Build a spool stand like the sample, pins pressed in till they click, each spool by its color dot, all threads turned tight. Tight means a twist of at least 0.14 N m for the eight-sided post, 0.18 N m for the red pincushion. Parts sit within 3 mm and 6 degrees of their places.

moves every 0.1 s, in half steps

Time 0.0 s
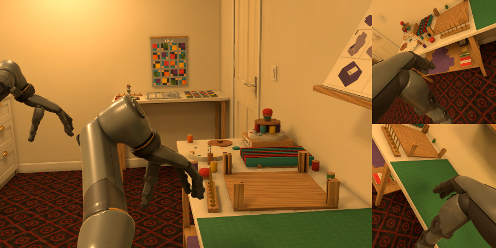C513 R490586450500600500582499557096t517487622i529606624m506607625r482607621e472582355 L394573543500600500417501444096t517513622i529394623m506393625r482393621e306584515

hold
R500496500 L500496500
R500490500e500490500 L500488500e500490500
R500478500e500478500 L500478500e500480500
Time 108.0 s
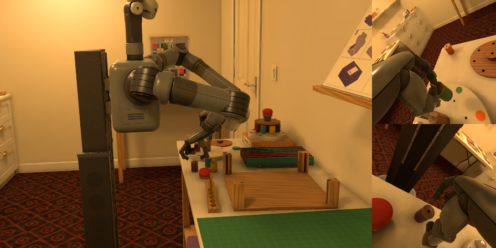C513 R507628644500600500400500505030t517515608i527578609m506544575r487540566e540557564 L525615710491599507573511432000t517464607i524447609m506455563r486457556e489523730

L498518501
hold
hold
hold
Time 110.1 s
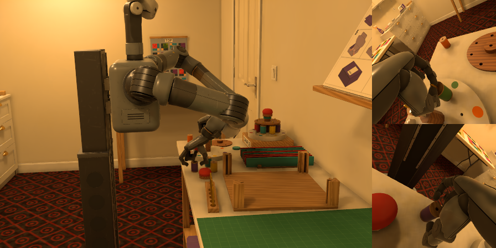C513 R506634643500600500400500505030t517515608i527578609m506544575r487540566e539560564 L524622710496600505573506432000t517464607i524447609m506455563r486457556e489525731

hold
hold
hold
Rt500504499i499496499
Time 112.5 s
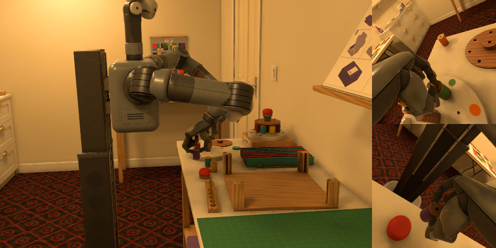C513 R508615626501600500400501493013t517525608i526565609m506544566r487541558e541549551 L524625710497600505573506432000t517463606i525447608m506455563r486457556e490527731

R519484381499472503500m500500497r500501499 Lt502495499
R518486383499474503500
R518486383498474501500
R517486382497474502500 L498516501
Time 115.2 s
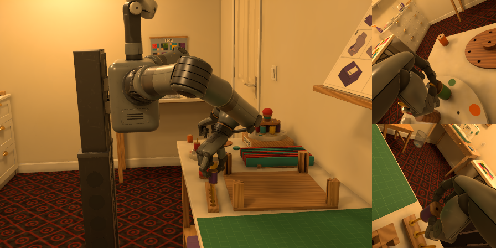C513 R520610547499600500420500440013t517525608i526565609m506544564r487542557e505526496 L524625710497600505573506432000t517463606i525447608m506455563r486457556e490527731

L499520503
L498508501
L498496501
R502498503 L500494500
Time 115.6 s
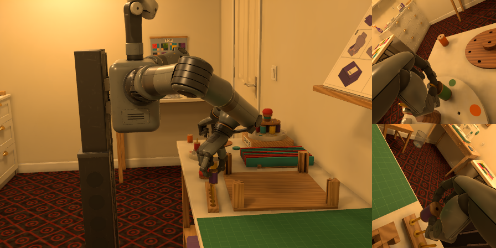C513 R521610548499600500420499440013t517525608i526565609m506544564r487542557e505526496 L524624710496600505573506432000t516464607i524448609m506455563r486457556e490526731

hold
L499496498
hold
R500502500 L500498500
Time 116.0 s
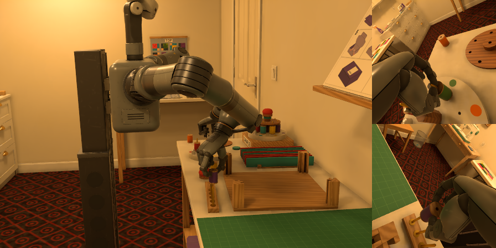C513 R520610548499600500420499440013t517525608i526565609m506544564r487542557e505526496 L524624710496600505573506432000t517464607i524447609m506455563r486457556e490526731

R499506498498500501500
R499510498497500502500
R499516498
R499522498
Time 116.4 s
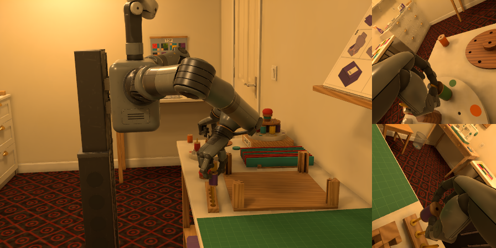C513 R520613547498600499420498440013t517525608i526565609m506544564r487542557e507527497 L524624710496600505573506432000t517464607i524448609m506455563r486457556e490526731

R499534498e514508508
R499544498
R499554498
R499558498
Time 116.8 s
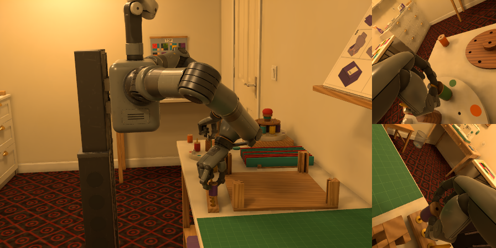C513 R520623547498600499420497440013t517525608i526565609m506544564r487542557e510531499 L524624710496600505573506432000t517464607i524448609m506455563r486457556e490526731

R499552498
R499540498
R499522498
R500506500
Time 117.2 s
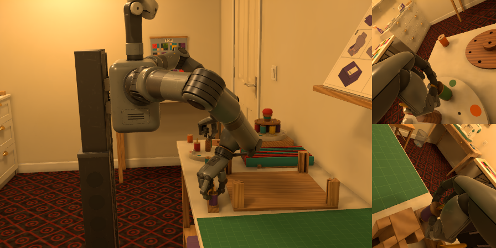C513 R520630547498600498420497440013t517525608i526565609m506544564r487542557e513535500 L524624710496600505573506432000t517464607i524448609m506455563r486457556e490526731

Rt502504499m500501500r500501499
hold
Rt502503499i500494497 Lt501495498i500504498
R500502500500498500500t500501499i500498499r500499501 L500498500500498500500t500498499i500501499
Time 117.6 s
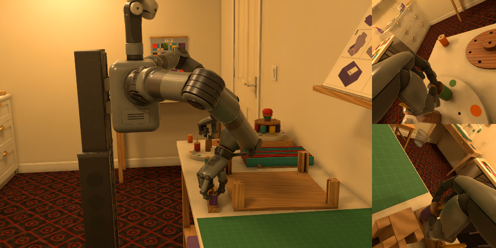C513 R520630547498600499420498440013t517525608i526565609m506545564r486543556e513535500 L524624710496600505573506432000t517464607i524447609m506455563r486457556e490526731

Rt499500500i500501500m500499500 Lt500501500i500499500
R500500500500498500500t499498500i500501500 Lt500502500i500499500
Rt500497500i500501500 L499492498t500502500i500498500
R500494500499506503500t500497500i500502500 L498470501t500503500i500498500
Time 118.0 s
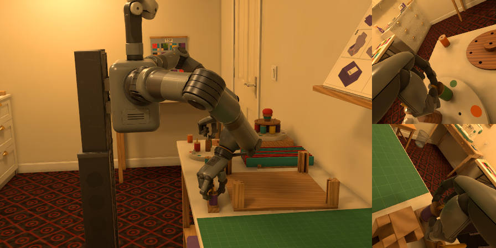C513 R520630547498600498421497439016t516523608i526567609m506544564r487542557e513535500 L524622710496600505574506433000t516466608i525445609m506455563r486457556e489526731

R501486502497514506500t500497500i500503500 L494452510500496500500t501505500i501493500m500500502r500501502
R499482503497516506500i500503500m500500502r500500501 L483458535499482498500t501510501i501488500m500501506r500501505
R499480503496516505500t501500500m500500506r500499505 L472476560499466498500t501514500i502484500m500502507r500503506
R500482504496516505500r500499505 L461504585499454498500t501514501i502484499m500501507r500502506
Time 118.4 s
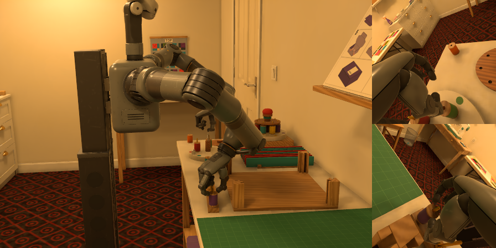C513 R520626547493600496414492449019t517521608i526570609m506544567r487541560e513535500 L520615719497600503584505446018t517478608i526431609m506457570r487460562e480522734

R502484503496516505500m500500506r500499506 L454526600498448497500t500510500i501489500m500500505r500501505
R501490502498510504500m500500506r500499505 L450536605498444497500t500505500m500499504r500500504e448502514
L451536602498444497500i500498500e459504510
Rr500500502 L454534600498446497500e467506507
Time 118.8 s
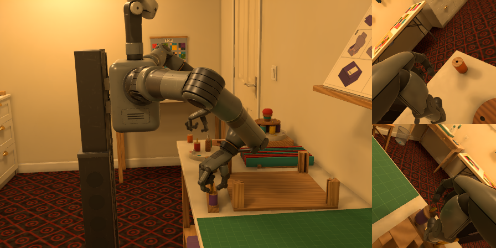C513 R520624548491599495412490454019t517522608i526570609m506544574r487540566e513534500 L511622738498600501598502480029t517485608i527423609m506456574r487460566e469523737

Rm500500501 L455532598500450496500
L463526579501460497500
L474518554501472497500
L486510529501484497500
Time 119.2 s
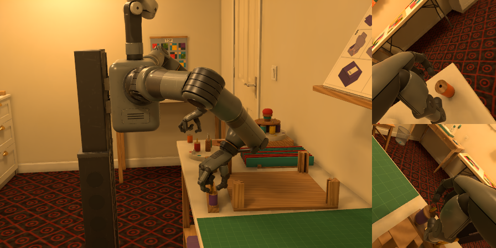C513 R520624548491599495412490454019t517522608i526570609m506544575r487540566e513534500 L503627755500600500599500510029t517485608i527422609m506456574r487460566e465525738

hold
hold
hold
hold
hold
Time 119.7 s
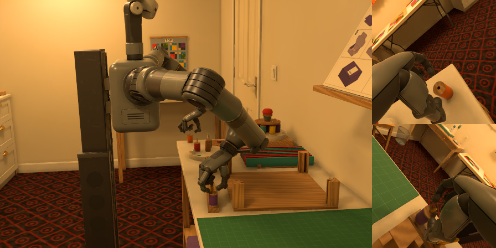C513 R520624548491599495412490454019t517522608i526570609m506544575r487540566e513534500 L502628756500600500599500513029t517485608i527422609m506456574r487460566e464525739

R497500499
R496500498 L499502498
hold
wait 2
Rt500505500i499495500
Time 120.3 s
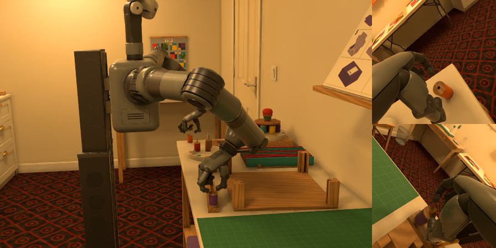C513 R520624547491599495412490454019t517522608i526570609m506544575r487540566e512534500 L502628756500600500599500513029t517485608i527422609m506456574r487460566e465525739

hold
Ri500495500
Rt500502500i500495500
Rt500502500i500495500
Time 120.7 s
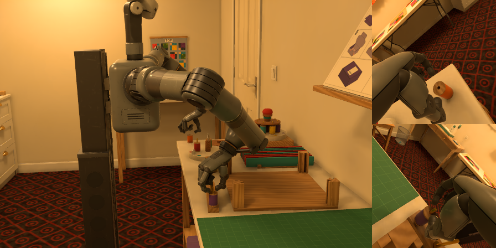C513 R520624547491599495412490454011t517527608i526564609m506544575r487540566e512534500 L502628756500600500599500513029t517485608i527422609m506456574r487460566e465525739

Rt500502500i500495500
Rt500503500i500495500
Rt500503500i500495500
Rt500503500i500494500
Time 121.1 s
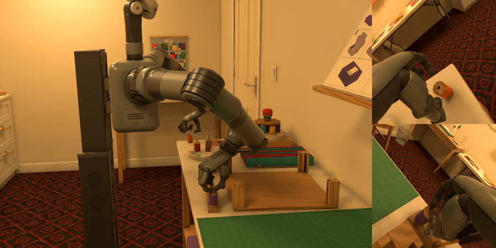C513 R520624547491599495412490454005t517530608i525558609m506544575r487540566e512534500 L502628756500600500599500513029t517485608i527422609m506456574r487460566e465525739

Rt500503500i500494500
Rt500504500i500494500
Rt500504500
Rt500505500i500499500
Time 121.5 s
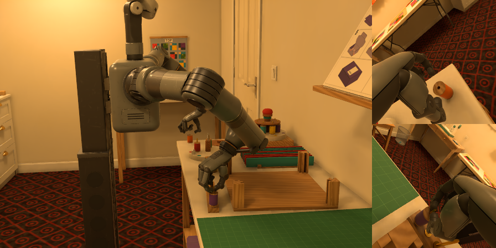C513 R520624547491599495412490454000t517533608i524552610m506544575r487540566e512534500 L502628756500600500599500513029t517485608i527422609m506456574r487460566e465525739

Rt500501499i500498498
Rt501503497i500495496m500500498r500500498
Rt501505497i499493495m500500497r500500497
Rm500500497
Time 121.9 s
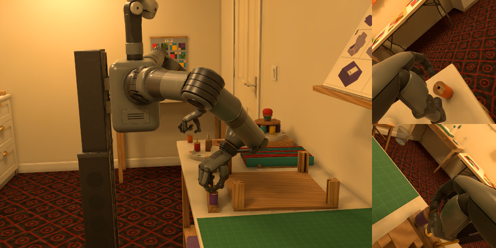C513 R520624547491599495412490454000t517534607i524551608m506544573r487540565e512534500 L502628756500600500599500513029t517485608i527422609m506456574r487460566e465525739

Rt501506498m500500497r500500497
Rm500500497r500500497
R500502500m500500497
R500504500m500500497r500500497
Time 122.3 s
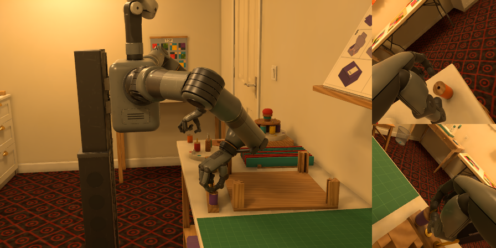C513 R520625547491599495412490454000t517534607i524551608m506544569r487540561e512534500 L502628756500600500599500513029t517485608i527422609m506456574r487460566e465525739

R500504500
R500504500m500500497r500501497
hold
R502494499 L500506500
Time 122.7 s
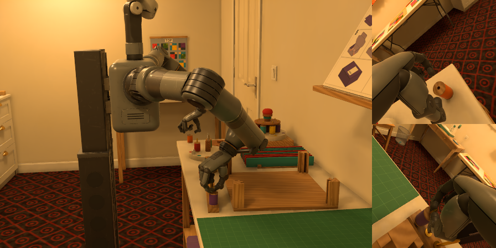C513 R520625547491599495412490454000t517534607i524551608m506544565r487541558e513534500 L502628756500600500599499513029t517485608i527422609m506456574r487460566e465525739

R502476499m500501498r500501499 L498518501
R500452500 L496528500
R498428501 L496530500
R500408507 L497522502
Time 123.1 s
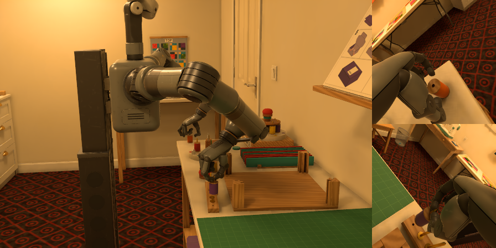C513 R520613548491600495412490454000t517534607i524551608m506545564r487542557e509530498 L502634756500600500599500513029t517485608i527422609m506456574r487460566e467527739

R503394517 L498510501
R506410543498510501500 L500502500
R510448577499530503500e538496526
R514484605501542502500e560512539
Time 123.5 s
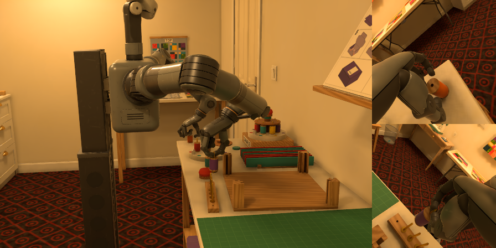C513 R521597559490599496406490467000t517534607i524551608m506545564r487542557e510525500 L501634756501600500599499513029t517485608i527422609m506456574r487460566e467528739

R519504621500544500500e570524554 L501500502
R517514626500544500500e570530557 Le502498499
R515516625500544500500e563532561
R512516625503544501500e554528557
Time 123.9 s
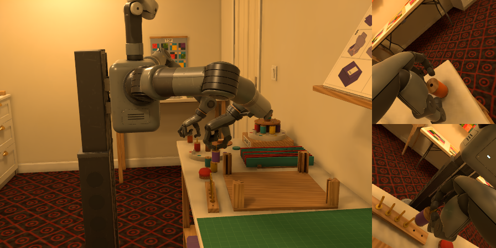C513 R524600586489599498401489498000t517534607i524551608m506545564r487542557e525531512 L501635757500600500599499513029t517485608i527422609m506456574r487460566e467528739

R513516626502544499500 L499500498
R516516627502544499500
R516518627502544499500
R516516627503544498500
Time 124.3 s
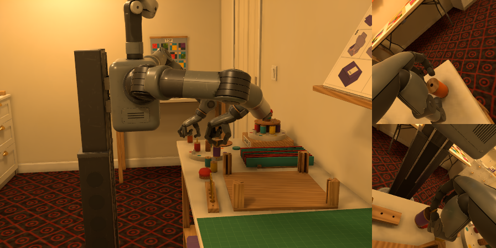C513 R527603613489599502405489529000t517534607i524551608m506545564r487542557e534537526 L501635756500600500599500513029t517485608i527422609m506456574r487460566e468527738

R515516625503544498500
R515514625502544499500
R516514627502544499500
R516516627503544498500
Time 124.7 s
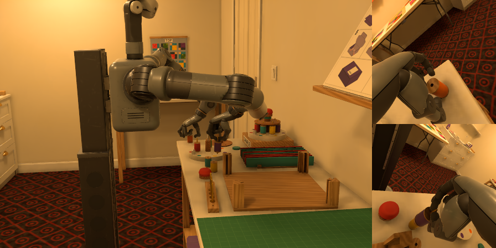C513 R530606639491599505419489557000t517534607i524551608m506545564r487542557e540542541 L501634756500600500599500513029t517485608i527422609m506456574r487460566e468527738

R516516627503544498500
R515516625503544498500
R513516626501544497500
R513516626501544497500t503506497i500494497r500501499
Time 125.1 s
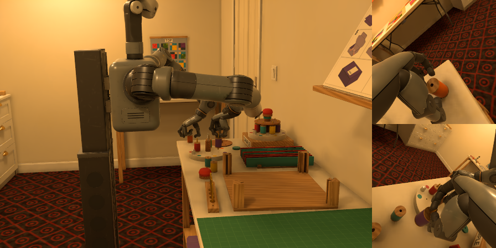C513 R533609666493599507440490580000t517534607i524551608m506545564r486542557e542544559 L502634756500600500599500513029t517485608i527422609m506456574r487460566e468527738

R516514627503544498500
R515516623503544498500
R514518612501542497500
R509524587502532496500
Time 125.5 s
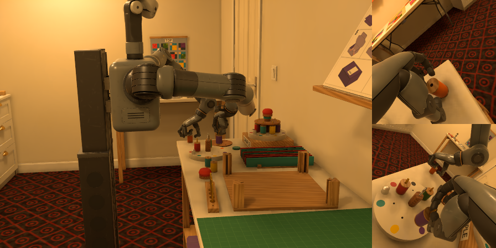C513 R536612691496600509466490594000t517534607i524550609m506545564r486543556e539544579 L502634756500600500599500513029t517485608i527422609m506456574r487460566e468527738

R504536546502516496500
R502538515
R501522502502502499500
hold
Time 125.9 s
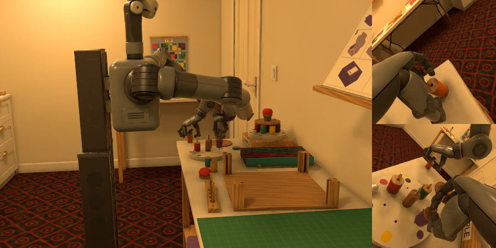C513 R537618695497599510471489595000t517534607i524550609m506545564r486543556e537548585 L502634756500600500599500513029t517485608i527422609m506456574r487460566e468527738

hold
hold
hold
hold
R500502500499500498500
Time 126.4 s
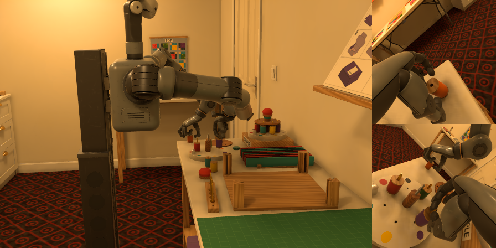C513 R536618695498599510471489595000t517534607i524550609m506545564r486543556e537548584 L501635756500600500599500513029t517485608i527422609m506456574r487460566e468527738

R497506502496500498500
R494510501
R496514500
R499518498499500498500
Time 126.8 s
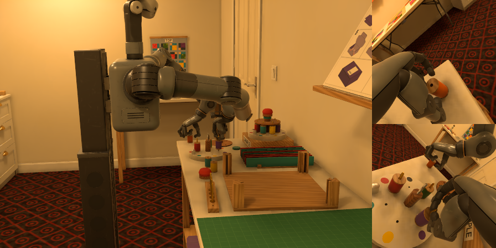C513 R536620695499600509471491595000t517534607i524550609m506545564r486543556e536548586 L501635756500600500599500513029t517485608i527422609m506456574r487460566e468527738

R502518499
R500510500
hold
hold
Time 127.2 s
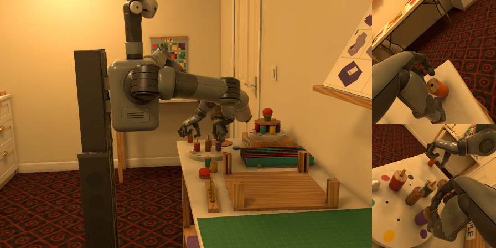C513 R536622695499600509471492595000t517534607i524550609m506545564r486543556e536549586 L501634756501600500599499513029t517485608i527422609m506456574r487460566e468527738

R499506498
hold
R499510498
R500514500
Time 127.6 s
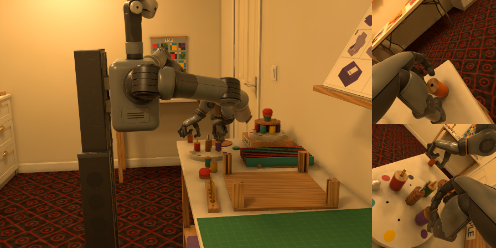C513 R536622695499600509471492595000t518534607i524550609m506545564r486543556e536549586 L501634756500600500599500513029t517485608i527422609m506456574r487460566e468527738

R499518498
R499520498
R499522498
R499524498
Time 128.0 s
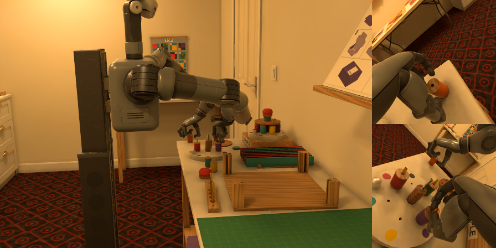C513 R536624695499600509471492595000t518534606i524550608m506545564r486543556e536551587 L501634756501600500599499513029t517485608i527422609m506456574r487460566e468527738

hold
R499518498
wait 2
R499520498
R498524501 L501502502
Rt500506499
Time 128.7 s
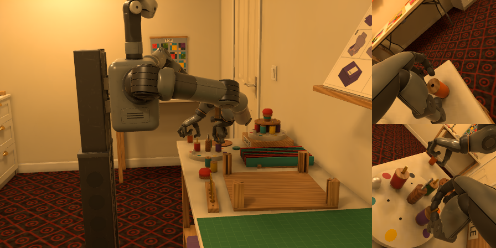C513 R536624695499600509471492595000t518533605i524550608m506545564r486543556e535551587 L501634756501600500599499513029t517485608i527422609m506456574r487460566e468527738

R498520501
R500508500 L502502503
R501498502
R501496502
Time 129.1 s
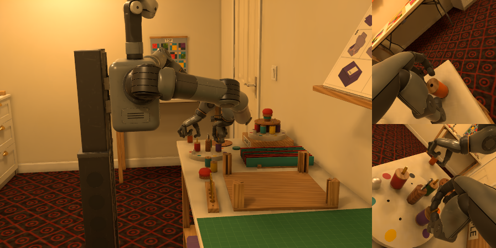C513 R536624695499600508470492595000t517533607i524550608m506545564r486543556e535550587 L501635756500600500599500513029t517485608i527422609m506456574r487460566e468527738

R500496500
hold
hold
R500498500500498500500t501505498i499495497 Lt500497500i500503500
